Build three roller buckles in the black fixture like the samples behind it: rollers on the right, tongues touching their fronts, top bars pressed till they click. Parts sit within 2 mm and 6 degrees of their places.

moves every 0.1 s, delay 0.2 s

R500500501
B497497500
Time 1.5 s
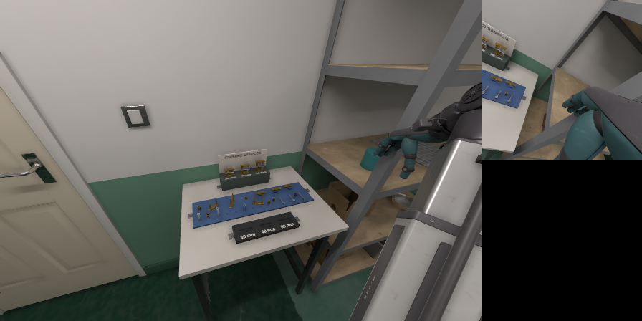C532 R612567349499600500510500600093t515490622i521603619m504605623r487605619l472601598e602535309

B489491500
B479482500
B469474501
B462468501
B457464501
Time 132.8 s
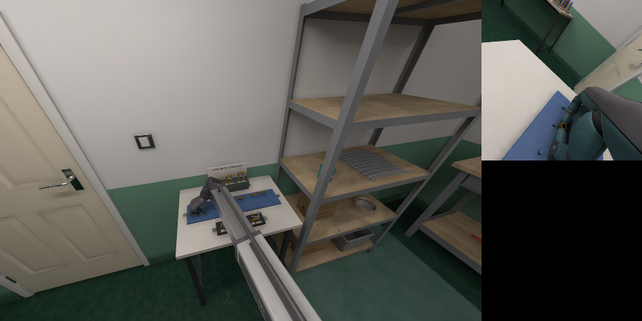C532 R437697400500600499406500465000t518536603i519559603m507535584r492531576l482531567e473643391

Ri501496499m500498496r500499496l501499496
Rm500499496r500499496l501499496
Rt500503498m500499496r500499496l500500497
R501499500m500499496r500499496
R501490500
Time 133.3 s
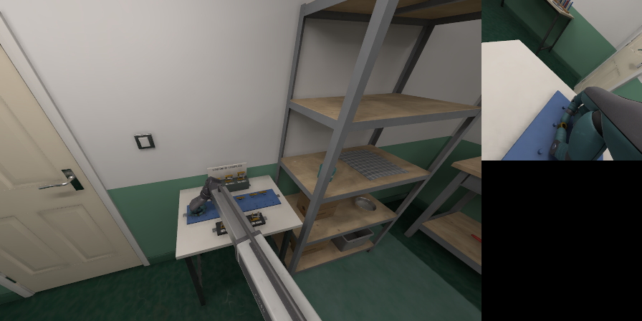C532 R438697400500600499406500465000t517537604i519558603m507532578r492529570l483530561e473643391

R503480499500502500500m500500497r500500496l501501499
R513473494500507500500
R525472488500514500500
R536480481500521501500
R542491478500525501500
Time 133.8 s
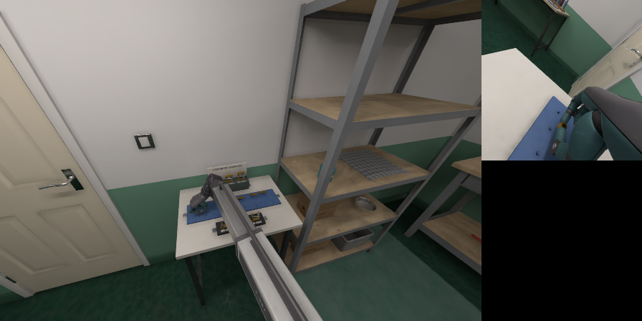C532 R443687397501600499403500475000t517537603i519559604m507532574r492529567l483531559e479634385

R545496476500526500500
R545497476500526500500
R545497477500526500500
R542497479500525500500
R532500484500519499500
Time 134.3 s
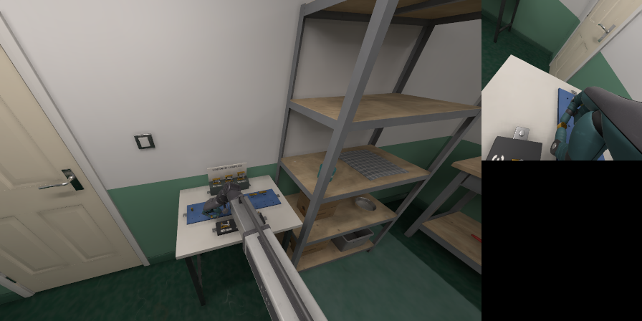C532 R465684385499600500402499522000t517537603i519559604m507532574r492529567l483531559e502632359

R521502489500512499500
R510502495
R504501499500502500500
hold
hold
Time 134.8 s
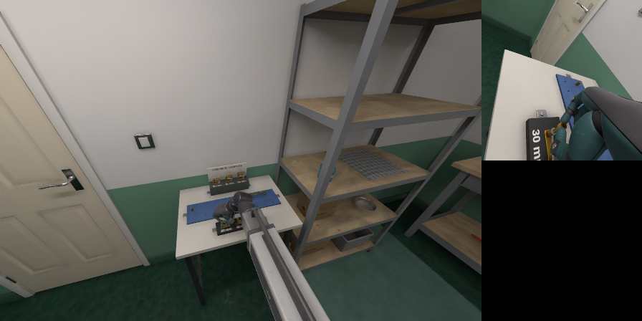C532 R475684379500600500409500542000t517537603i519559604m507532574r492529567l483531559e510632348

R501501501500499499500
R501502501
R501504500
R501506500t501502499i501495497m500501499r500500497
R501509501
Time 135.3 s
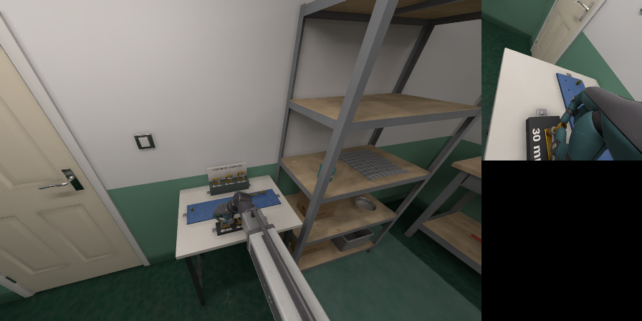C532 R475685380501600500409501541000t517537603i519559604m507532574r492529567l483531559e510632348

R500511501
R501508500
R501503500
hold
hold
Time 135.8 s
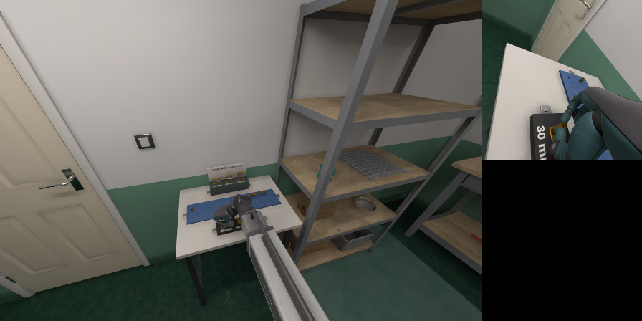C532 R475689379501600500409501541000t518537604i520558603m507533573r492529566l483531558e510636348

Rt500501500i500498499r500500499
Rt500501500i500501500r500500501l500500501
Rt500499500r499500500l499500500
Rr500500499l500500499
Rt500498500i500501500r500500499l501500500
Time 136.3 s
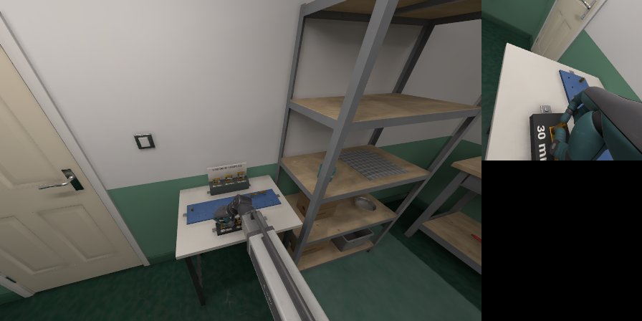C532 R475689379501600500409501541000t518536604i520560604m507533573r492529567l483531558e510636348

Rt500498500l501500500
Rt500496500i500504501
Rm500500501r500500501l500500501
Ri499502501m500501507r499501506l499501504
Ri499501500m500502510r499501507l499500508
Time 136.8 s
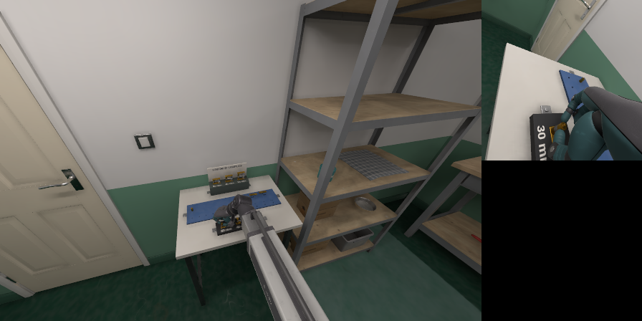C532 R475689379501600500409501541001t518532604i520563605m507533573r492529566l483531558e510636348

R501494501i499500500m500503510r499501506l500499507
R500485501m499502507l500500506
R493479506r500501503l500501506
R481479513m500501502r500501503l500502504
R470486521l500501502
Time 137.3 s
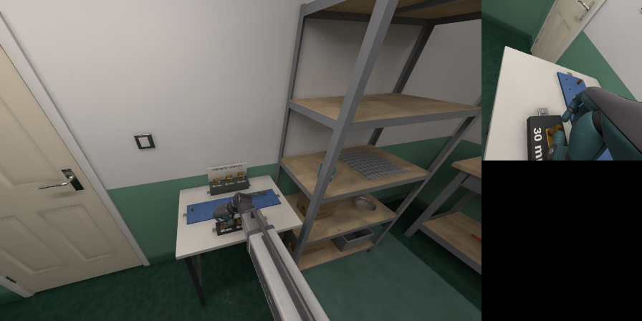C532 R475685380501600500409501541003t518531604i518564605m506536585r491530575l482531567e510633348

R463498526500500501500l500501502
R459505528
R458507529
R458508529
R459508528
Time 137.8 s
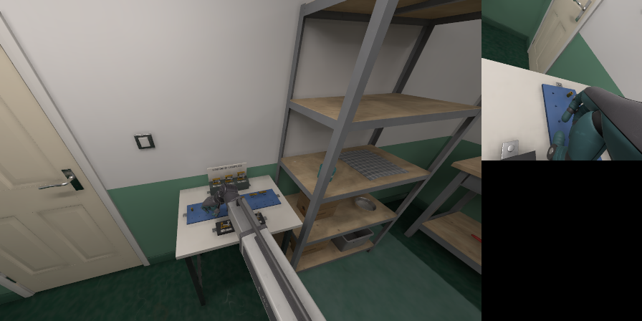C532 R457682392501600499409501541004t518531604i518564605m507536586r491531578l482532570e495630359

R459508528
R459508527
R463507525
R471505520
R482503513
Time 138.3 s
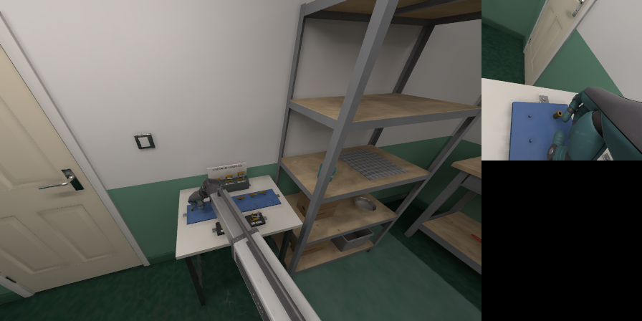C532 R434686406501600499409501541004t518531604i518564605m507536586r491531578l482532570e475633375

R492501506
hold
hold
hold
hold
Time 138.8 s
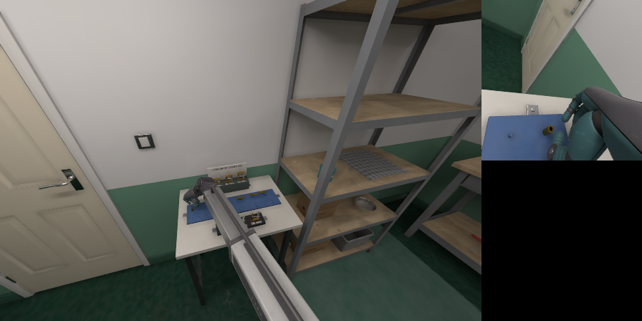C532 R428687410500600500409500541004t518531604i518564605m507536586r491531578l482532570e467635381

R500506498
R500511496
R500513495
R500513497
R500511499
R500509500
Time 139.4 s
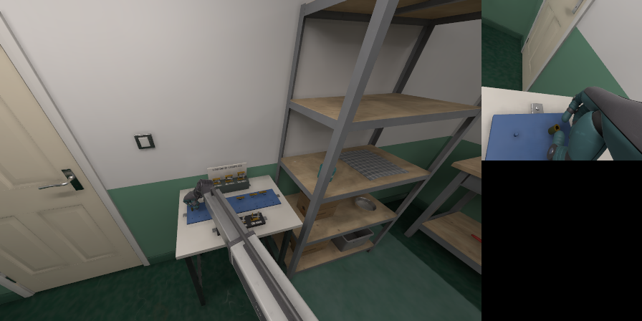C532 R427691409500600500409500541004t518531604i518564605m507536586r491531578l482532570e467638380

R501505500
R501502500
hold
Rt499504500i500497500
Rt499505500i500495499
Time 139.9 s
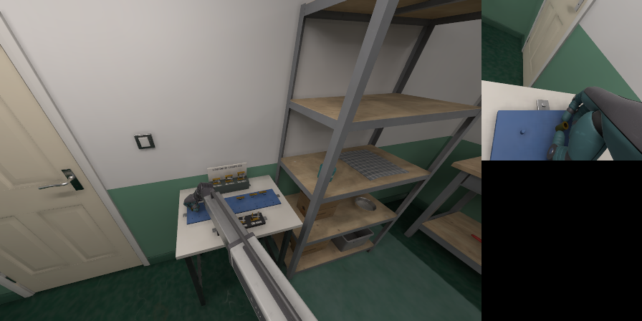C532 R427695409500600500409500541004t518531604i518564605m507536586r491531578l482532570e466642379

hold
Rt500503500i501495499
Rt500500499i500499500
Ri501498498m500499499r500500498l501500499
Rt501501498i501498498m500498496r500499496l501499496
